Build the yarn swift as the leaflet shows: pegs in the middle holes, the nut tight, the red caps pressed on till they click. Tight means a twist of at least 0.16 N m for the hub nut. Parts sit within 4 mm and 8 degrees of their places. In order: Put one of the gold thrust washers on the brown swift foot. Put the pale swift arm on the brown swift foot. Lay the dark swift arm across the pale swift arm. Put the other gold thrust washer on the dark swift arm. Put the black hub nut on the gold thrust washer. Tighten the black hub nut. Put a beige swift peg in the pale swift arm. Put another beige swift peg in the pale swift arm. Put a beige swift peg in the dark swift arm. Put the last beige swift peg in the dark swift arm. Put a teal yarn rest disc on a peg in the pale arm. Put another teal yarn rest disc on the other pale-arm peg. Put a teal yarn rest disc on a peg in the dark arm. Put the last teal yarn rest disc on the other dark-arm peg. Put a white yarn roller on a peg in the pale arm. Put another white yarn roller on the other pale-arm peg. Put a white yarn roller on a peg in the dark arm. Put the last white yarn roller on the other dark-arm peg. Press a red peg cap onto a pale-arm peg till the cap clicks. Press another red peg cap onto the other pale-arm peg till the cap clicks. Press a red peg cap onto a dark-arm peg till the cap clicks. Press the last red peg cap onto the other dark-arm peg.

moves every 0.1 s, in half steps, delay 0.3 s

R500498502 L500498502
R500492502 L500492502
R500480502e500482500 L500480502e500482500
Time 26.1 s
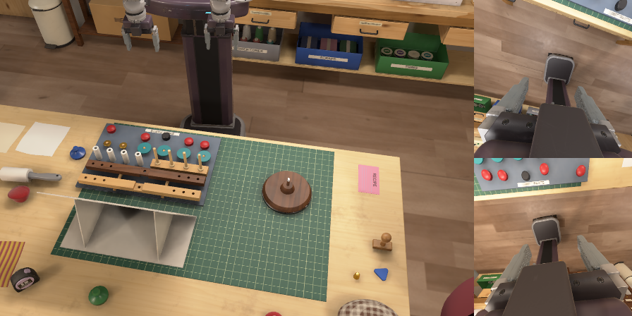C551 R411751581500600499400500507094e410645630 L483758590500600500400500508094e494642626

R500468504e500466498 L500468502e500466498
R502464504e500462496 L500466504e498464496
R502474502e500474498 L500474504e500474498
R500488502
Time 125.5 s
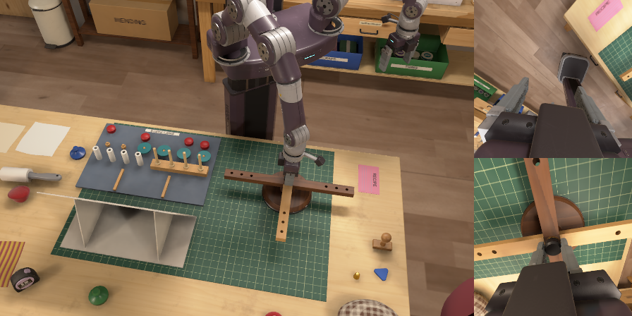C551 R543804468500600500526500597032e525686498 L638751554500600500409500459094e606634574

hold
hold
R498498504500502500517
hold
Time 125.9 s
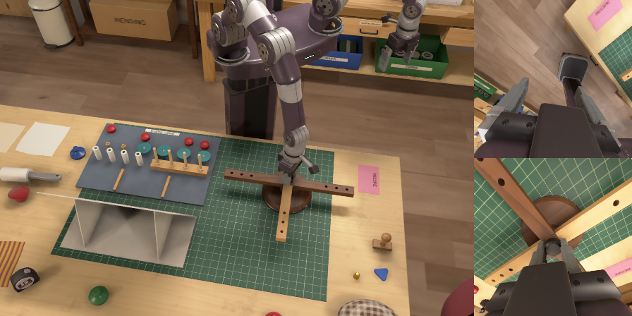C551 R542804468500600500559500581031e525686497 L637751554500600500409500459094e606634574

hold
hold
hold
R498490500
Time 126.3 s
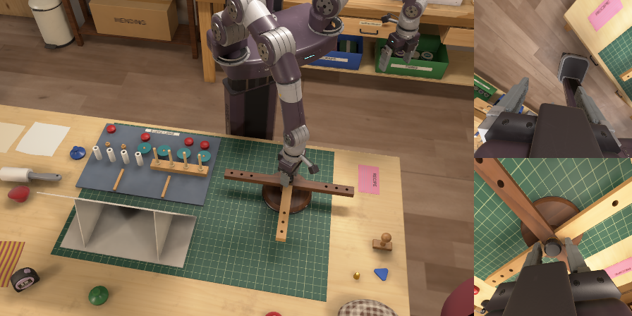C551 R542804468500600500559500581048e525686497 L638751555500600500409500459094e606634574

R496480500
R486466506500492500500
R472460511500480500494
R452462515500464500500
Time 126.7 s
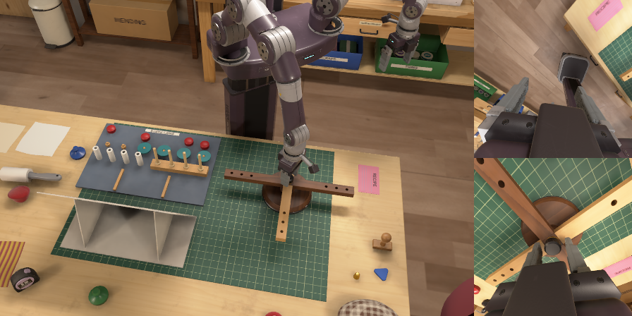C551 R542803468500600500560500580048e525685498 L638751554500600500409500459094e606634574

R433470520502452500496e456464515
R421476524502444500500e450470517
R415482526500440500496
R415486526500440500500
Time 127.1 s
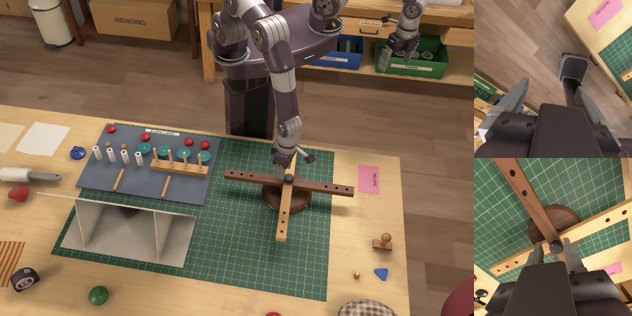C551 R535795470500600499543501590038e521678500 L638751555500600500409500459094e606634574

R417486528502440500497
R417486528502438502500
R417486526500438502500
R415486526500438500500
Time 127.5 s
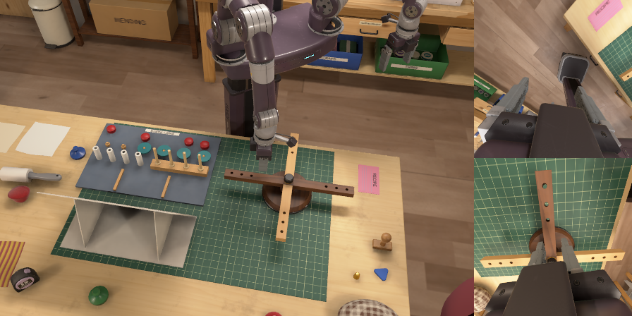C551 R517791475501600499500501600031e510671503 L637751555500600500409500459094e606634574

R415486528502440500496
R415486528502440502500
R417484528500438502500
R417484526500438502500
